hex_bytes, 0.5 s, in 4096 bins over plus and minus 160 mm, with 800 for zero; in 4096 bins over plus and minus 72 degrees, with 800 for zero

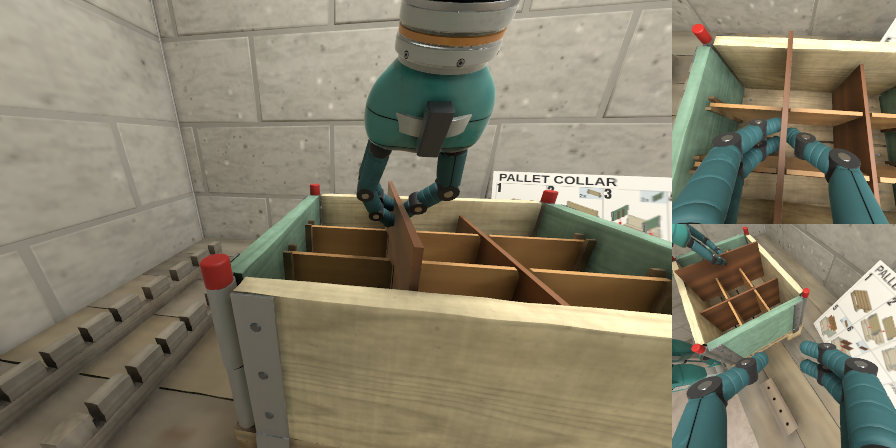R 454 -23 183, -52 74 42, 62 0 78, 34, tips 0 -26 145, 12 25 147, -12 25 147. L 71 73 250, 3 84 54, 99 5 -12, 0, tips 0 9 145, 12 -8 146, -12 -8 146. Base. Head 3 20. Camera 1076, 0 34 94, 100 0 0

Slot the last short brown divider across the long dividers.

800800800800800800B9F8008008008008008008008008006BE81B9F9800800800FFF800800800800800800800800800800800800800800
